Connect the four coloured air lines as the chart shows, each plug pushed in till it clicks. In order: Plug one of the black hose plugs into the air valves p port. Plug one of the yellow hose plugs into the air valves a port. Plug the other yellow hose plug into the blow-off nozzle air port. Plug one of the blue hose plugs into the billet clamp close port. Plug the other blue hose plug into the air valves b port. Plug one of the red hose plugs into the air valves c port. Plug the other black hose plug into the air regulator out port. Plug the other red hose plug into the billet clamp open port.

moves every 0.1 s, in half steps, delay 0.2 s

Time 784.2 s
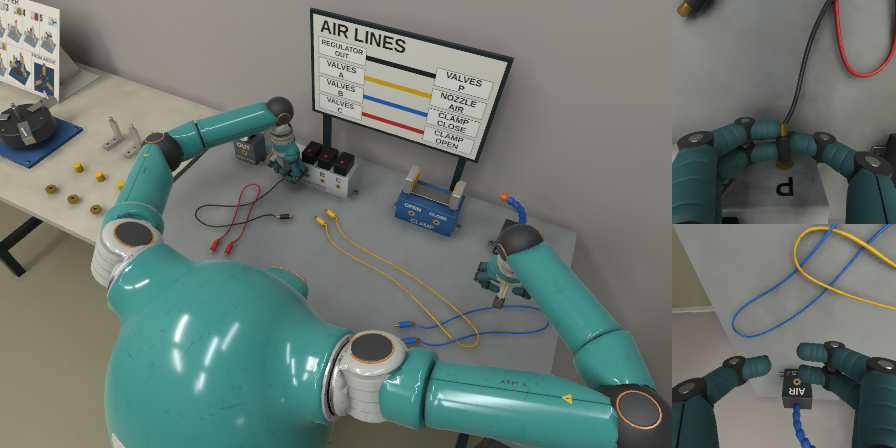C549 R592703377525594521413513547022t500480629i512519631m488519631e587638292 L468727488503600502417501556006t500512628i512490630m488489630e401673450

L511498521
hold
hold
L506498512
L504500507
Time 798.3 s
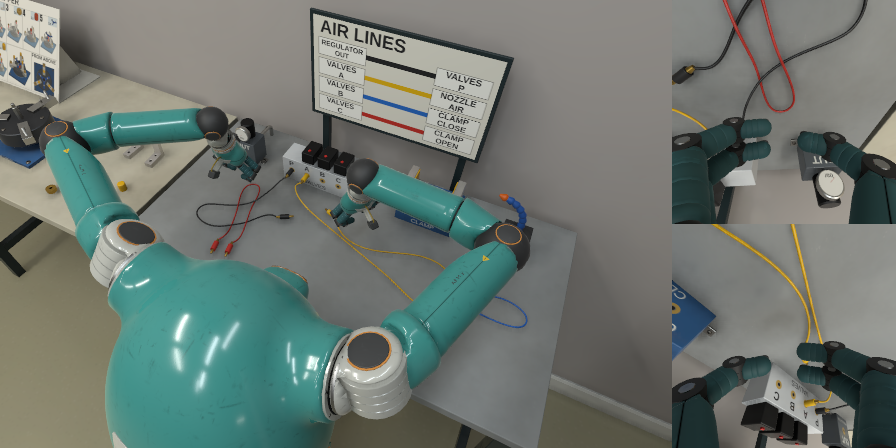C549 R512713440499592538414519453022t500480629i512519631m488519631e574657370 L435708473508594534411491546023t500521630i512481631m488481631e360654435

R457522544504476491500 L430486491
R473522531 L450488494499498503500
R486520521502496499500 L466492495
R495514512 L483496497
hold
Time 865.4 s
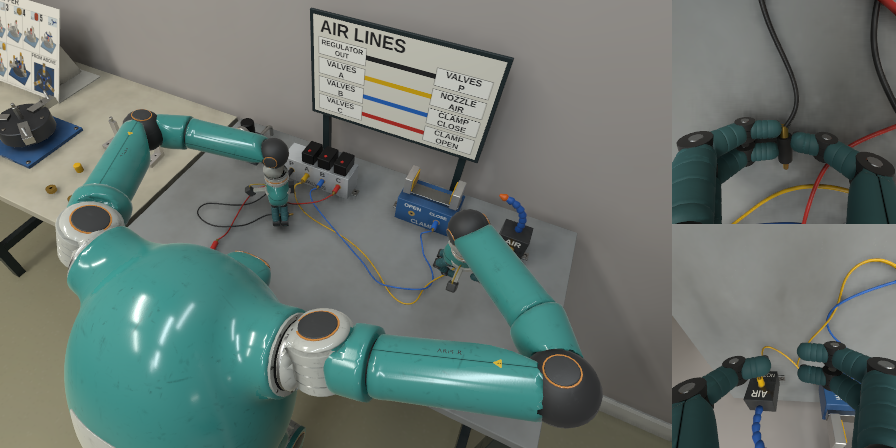C549 R572706388525594521413512547023t500480629i512519631m488520631e569638302 L465734455500600500492500600007t500514628i512490629m488489630e391664460

L478460518510490493500
L464466531519480484500
L455476539524472477500t500483489i500514492
L447484545525466474500
L441488552526464476500
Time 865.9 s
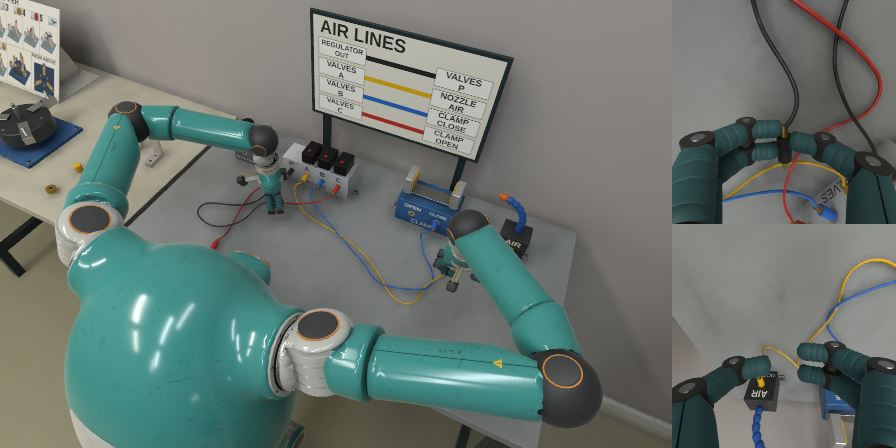C549 R572706388525594521413512547023t500480629i512519631m488520631e569638302 L460724459506599508484493598005t500513629i512491630m488489630e383658460

L436492559518460482500
L434496565505456488500
L435498571497454495500
L438502572492456502500e477488489
L443506569486458512500
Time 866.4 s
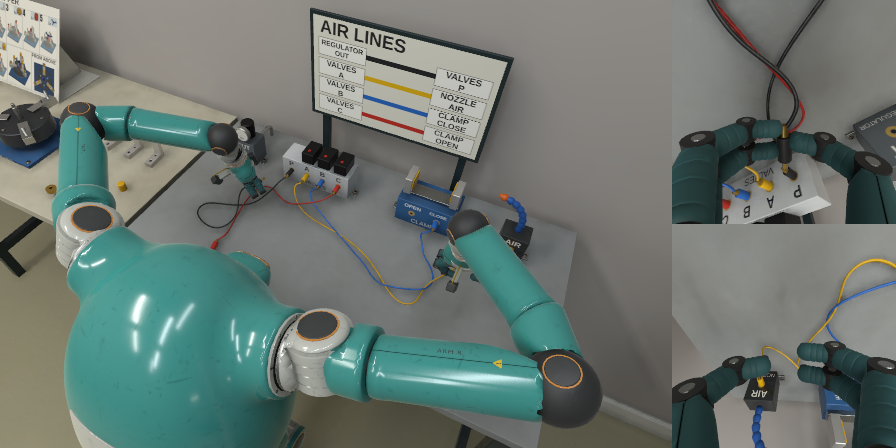C549 R572706388525594522413512547023t500480629i512519631m488520631e569638302 L445721474517594529448483584005t500512629i512491630m488489630e361656454

L453508566480460519500
L464512558478466522500
L474512551480472522500
L482514540482478518500
L489516535487482513500
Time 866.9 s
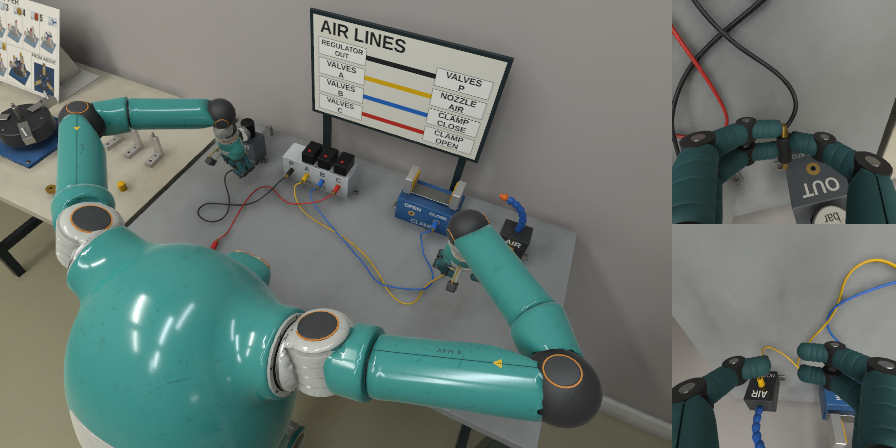C549 R572706388525594521413512547023t500480629i512519631m488520631e569638302 L431723492497598519422486561005t500512629i512491630m488489630e363655455

L495514530493490508500
L499512521
L501508511501500502500
hold
hold
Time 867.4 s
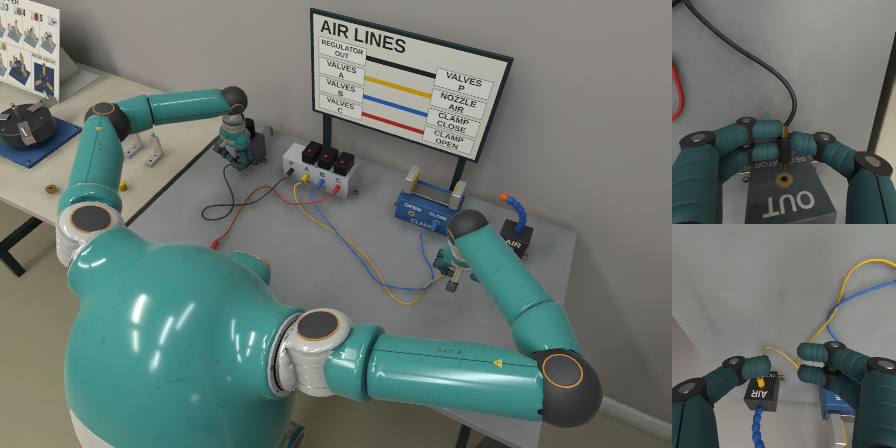C549 R572706388525594521413512547023t500480629i512519631m488520631e569638302 L428726500485599507416483552005t500512629i512491630m488489630e373659458

hold
L506500508504502498500
L512500514505502497500
L512500514504502498500
L509500513
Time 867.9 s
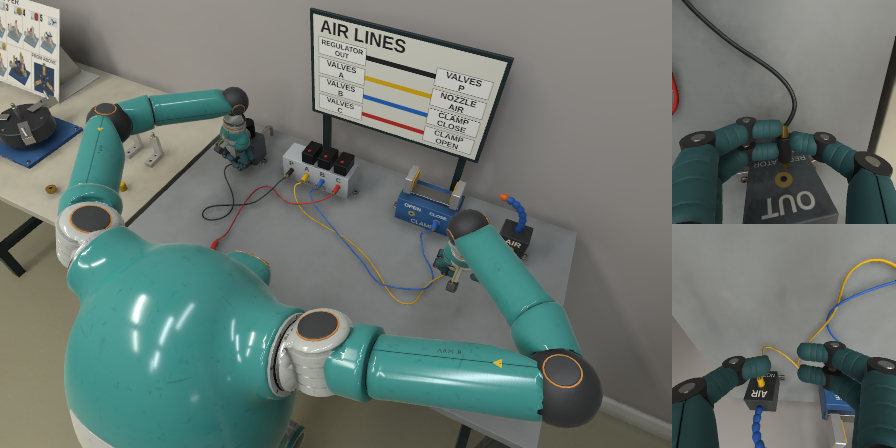C549 R572706388525594521413512547023t500480629i512519631m488520631e569638302 L428727502485598509417483552005t500512629i512491630m488489630e374659458

L507498514
L507498514
L509498513
L513498516
L513498516
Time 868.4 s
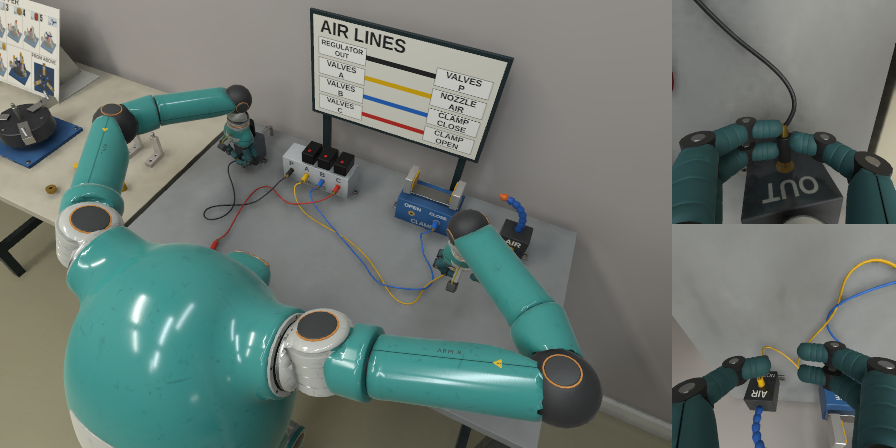C549 R572706388525594521413512547023t500480629i512519631m488520631e569638302 L430727505485598510417482553005t500513629i512491630m488489631e377660459

L513496518
L514496520
L514498520
L513496516
hold
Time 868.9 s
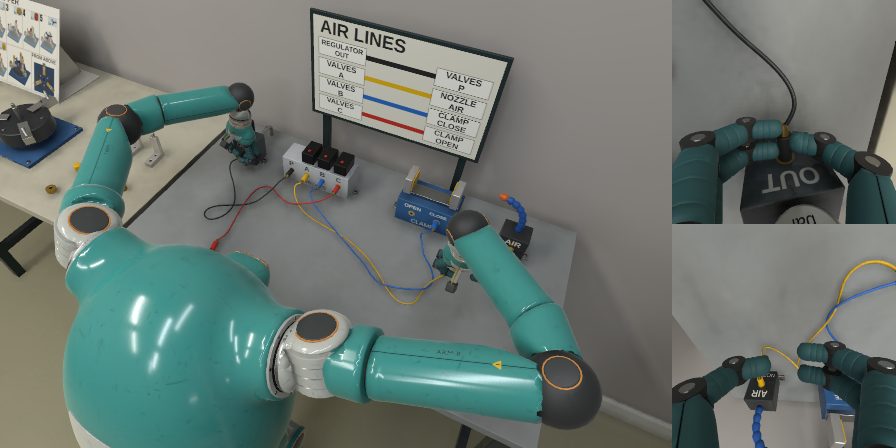C549 R572706387525594522413512547023t500480629i512519631m488520631e569638302 L432727507485598510417482553005t500513629i512491630m488489631e380660459

L508498512
L504498504
L501500502
L499500498
L499500498
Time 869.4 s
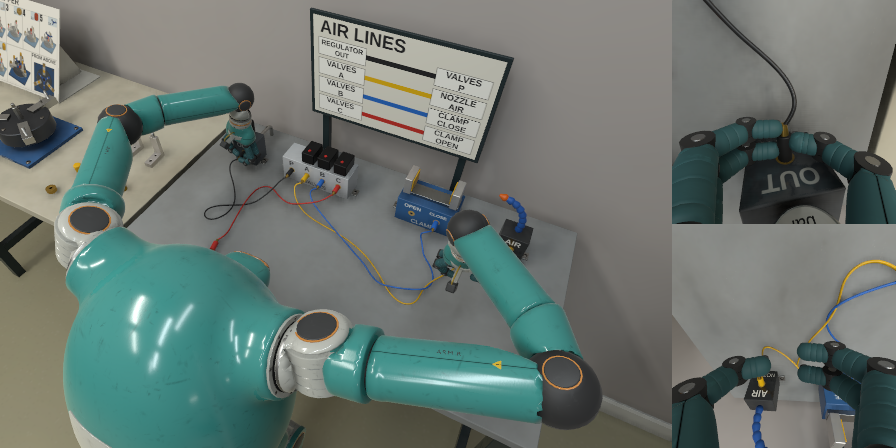C549 R572706387525594522413512547023t500480629i512519631m488520631e569638302 L432727507485598510417482553005t500513629i512491630m488489631e379660459

L499502498
hold
hold
R500486500 Lt500485490i500512493m500514492
R501468502 L498498496t500494495i500504497m500505496
R504452503 L501482493t500504499i500494500m500495499
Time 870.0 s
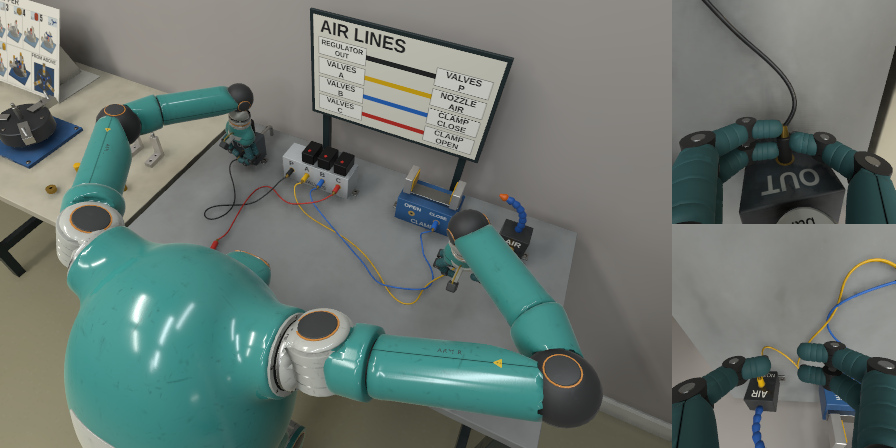C549 R572706388525594521413512547023t500480629i512519631m488520631e569638302 L431727507486598510417482553005t500513629i512491630m488489631e378660459

R504444503 L500464487t500507501i500490501m500492500e490474498
R501444502 L497452477506500495500t500508501i500489501m500491500
R501452502501500502500 L490454471512500487500i500493501m500494501
R501462502 L482462464520498478500t500502500i500498500
R501472502 L476472456524498472500
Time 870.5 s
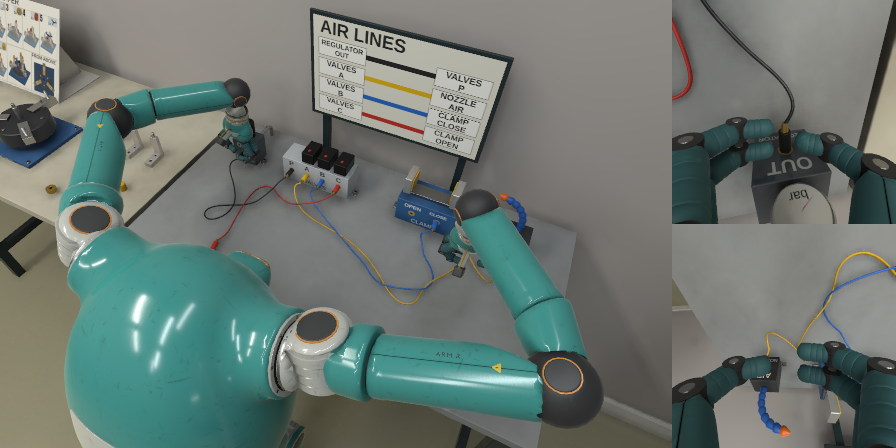C549 R573693388525594522413512547023t500480629i512519631m488520631e568637302 L431720503488598513417483552020t500519629i512482630m488482630e375656459

L466478441520496477500
R500496500 L460480435511492486500
L464484442507494487500
L473490455507496487500
L478492466504498491500
